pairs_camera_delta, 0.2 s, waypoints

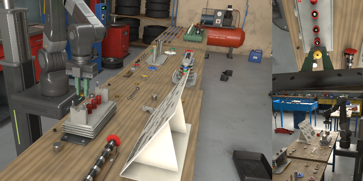R -209 7 973, -6 92 39, 96 16 -24, 21. Base. Camera 1400, 5 -92 -40

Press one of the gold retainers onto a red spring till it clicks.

position x=-1 y=+28 z=+22 rotation rx=-0.3 ry=-0.3 rz=+0.1 grip=-21 | base forward=+0 left=-1 turn_left=+0.0
